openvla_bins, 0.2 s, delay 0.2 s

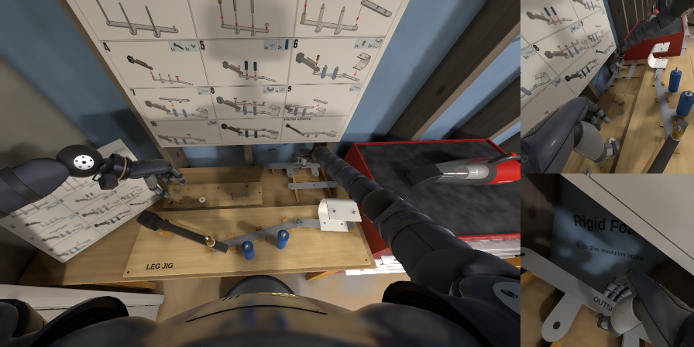R 211 -48 920, -9 57 82, -4 -82 57, 32, tips 15 23 124, 21 69 126, 4 70 125, -13 69 122, -28 73 109. L -275 48 553, 21 69 69, -67 62 -41, 22, tips 15 -21 125, 15 -73 126, 6 -43 74, -10 -40 66, -22 -39 59. Base. Camera 724, 0 -59 -80

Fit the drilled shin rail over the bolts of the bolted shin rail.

128 128 128 128 128 128 37 129 136 125 128 123 126 128 126 127 128 126 128 128 128 128 128 128 128 128 128 128 58 128 128 128 128 128 128 128 128 128 128 128 128 128 128 128 128 128 128
